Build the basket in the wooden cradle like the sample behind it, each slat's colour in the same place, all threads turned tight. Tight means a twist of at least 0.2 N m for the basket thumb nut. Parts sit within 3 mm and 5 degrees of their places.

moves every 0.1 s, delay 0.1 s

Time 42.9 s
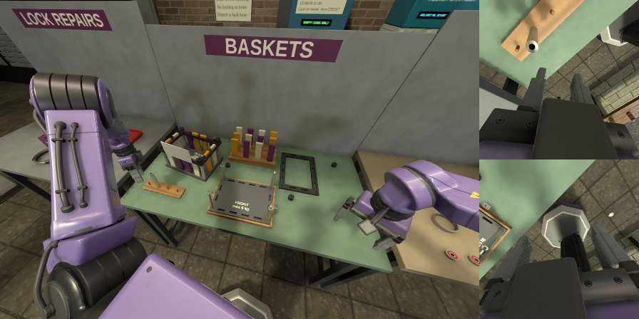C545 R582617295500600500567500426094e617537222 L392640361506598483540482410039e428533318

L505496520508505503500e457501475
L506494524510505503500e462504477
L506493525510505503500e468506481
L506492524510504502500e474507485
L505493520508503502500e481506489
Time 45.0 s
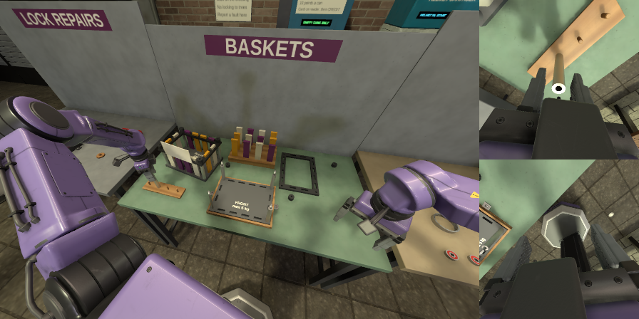C545 R582617295500600500567500426094e617537222 L396653374500600500532500405039e406542312

L500500500500500500460
hold
hold
hold
hold
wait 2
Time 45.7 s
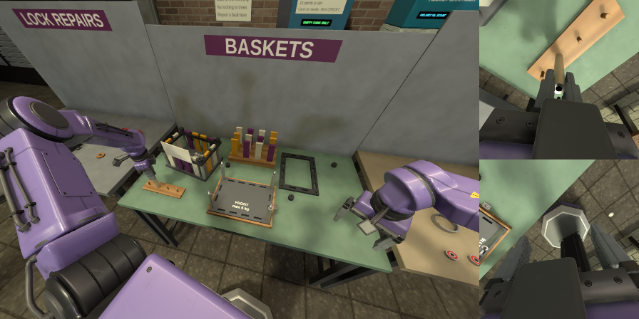C545 R582617295500600500567500426094e617537222 L396653374500600500532500405016e406542312

L500500500
L500498500
L500487500
L500472500
L500455500e509474486
L500443500e519467486
L500436499e529463488
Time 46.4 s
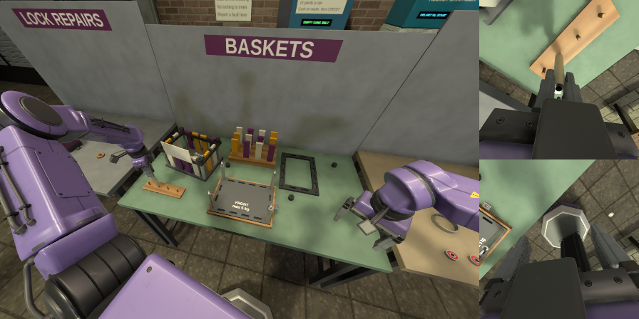C545 R582617295500600500567500426094e617537222 L396644374500600500532500405016e409535308

L501435499e535464490
L501442500e533470492
L501453501e527479494
L500471500e517488497
L500486500
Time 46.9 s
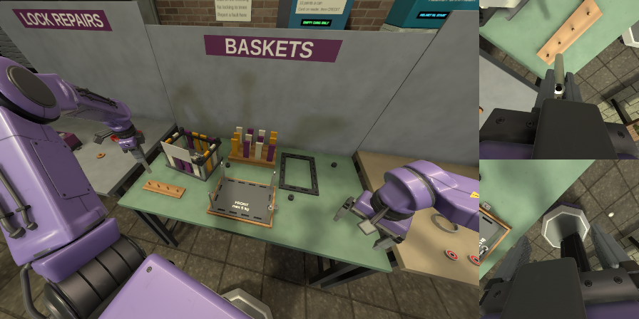C545 R582617295500600500567500426094e616537223 L396620374499600500532500405016e420524304

hold
hold
hold
hold
B502500503
